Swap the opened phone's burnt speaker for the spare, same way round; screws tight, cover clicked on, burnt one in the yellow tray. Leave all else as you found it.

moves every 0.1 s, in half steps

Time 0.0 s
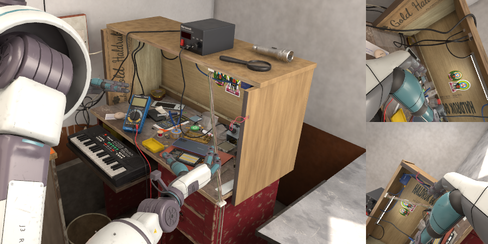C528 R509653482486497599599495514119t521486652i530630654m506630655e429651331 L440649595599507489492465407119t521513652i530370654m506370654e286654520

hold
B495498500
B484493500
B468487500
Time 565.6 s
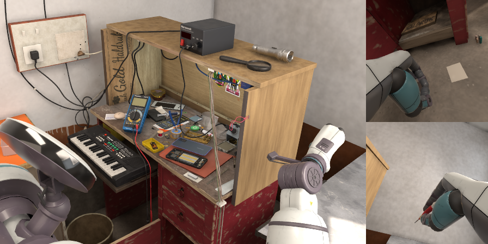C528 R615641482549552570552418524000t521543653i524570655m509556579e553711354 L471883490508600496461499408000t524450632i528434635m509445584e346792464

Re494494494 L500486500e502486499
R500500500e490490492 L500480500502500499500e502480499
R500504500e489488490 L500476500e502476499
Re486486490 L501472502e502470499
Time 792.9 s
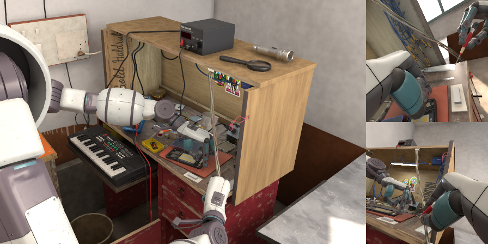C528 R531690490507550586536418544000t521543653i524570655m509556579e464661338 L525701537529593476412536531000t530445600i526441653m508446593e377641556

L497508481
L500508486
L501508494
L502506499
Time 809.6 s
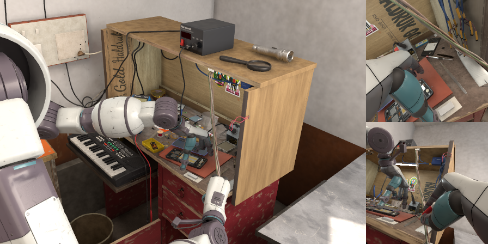C528 R531690490507550586536418544000t522543653i524570655m509556579e464661338 L518696537508599491424500435086t521514652i521370653m508446593e379657538

L491500504498498501500t500491502i500512502
L478500507498494501500t500489501
L468500509500492500500t500489500i500509500
L466500510500492500500t500490500i500508500
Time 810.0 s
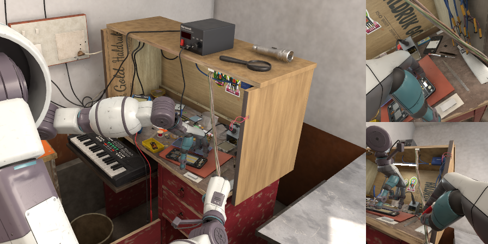C528 R531690490507550586536418544000t522543653i524570655m509556579e464661338 L515696538508599491426499433069t522503654i522382655m508446593e376657538

L464500511500492500500t500490500i500510500
L466502510500492500500t500490500i500510499
L467502512500492500500t500491497i500510495
L467500512500492500500t500492494i500504498
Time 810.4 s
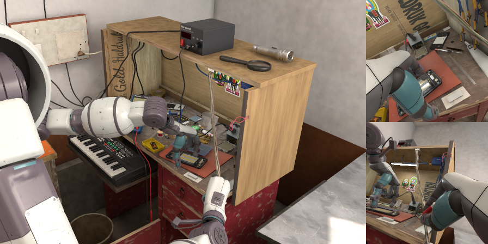C528 R531690490507550586536418544000t522543653i524570655m509556579e464661338 L507696540509599491430500428047t522489653i522397653m508446593e370659538

L468500513501492502500t501492488i500504494e474500507
L469500515501494502500t502492484i501506489e475498509
L473502520500494500500t502492486i503508484e475496509
L473504520t501492492i503508489
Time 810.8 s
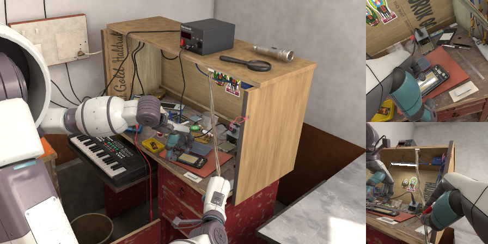C528 R531690490507550586536418544000t522543653i524570655m509556579e464661338 L501696544509599492434500425031t524477636i523406640m508446593e364659540

L473502525500496500500t500491497i502509495
L473502525501496502500t500491499i501510499
L475500524500494500500i501510500
L475500524i501510500
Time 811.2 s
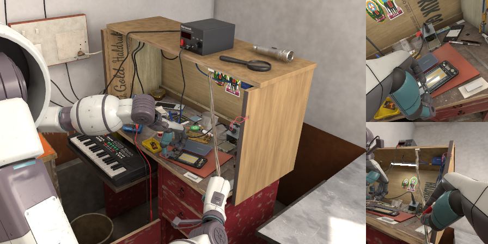C528 R531690490507550586536418544000t522543653i524570655m509556579e464661338 L496696548509599492436500423017t524468633i525416635m508446593e359658541

L473502525500496500500t500495500i501510500
L474502526501496502500t500493500i501505500
L476502525500496500500t500492500i500504500
L476500525500496500500t500501500i500501500
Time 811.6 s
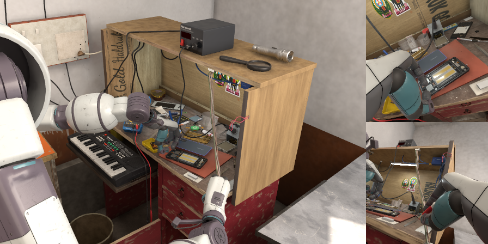C528 R531690490507550586536418544000t522543653i524570655m509556579e464661338 L490697554510599493438500421004t524460633i527426635m508446593e354658543

L475502524498496501500t501501499i501505498m500500498
L475500524500496500500t500501500i500501500m501500500e477492512
L473502525500496500500t500496500m500500501e475492514
L473502525500496500500t500495501m500500501e476492511
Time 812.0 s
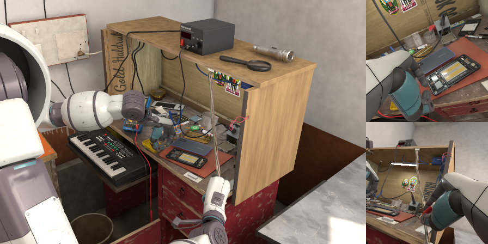C528 R531690490507550586536418544000t522543653i524570655m509556579e464661338 L486697558510599493440500420003t524461633i527429635m509446592e349657545

L475502524500494500500t500495498i501504498m500500499
L476500525t499500500i500499500m500500499
L482502516t500499500m500500501
L491500508500498500500i500498501m500500501
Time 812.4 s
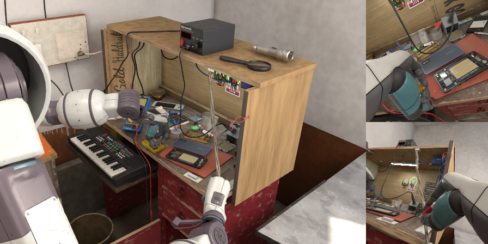C528 R531690490507550586536418544000t522543653i524570655m509556579e464661338 L480697563510599493443500418000t524457633i527428635m509446592e344656546

hold
hold
L500514500
L500526500
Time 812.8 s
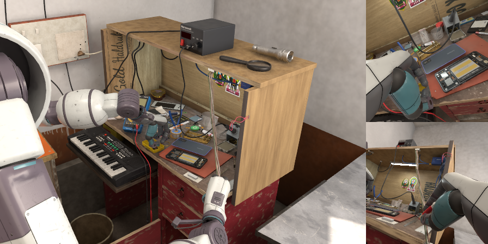C528 R531690490507550586536418544000t522543653i524570655m509556579e464661338 L480698563511599493444500417000t524456633i527428635m509446593e344656546

L500532500
L500526500
L500520500
L500516500
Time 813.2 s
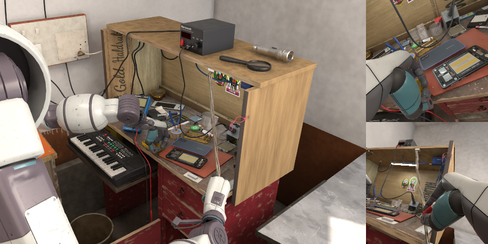C528 R531690490507550586536418544000t522543653i524570655m509556579e464661338 L480703563510599493443500417000t524456633i527428635m509446593e343657544

hold
hold
L500500500
hold
L502500499
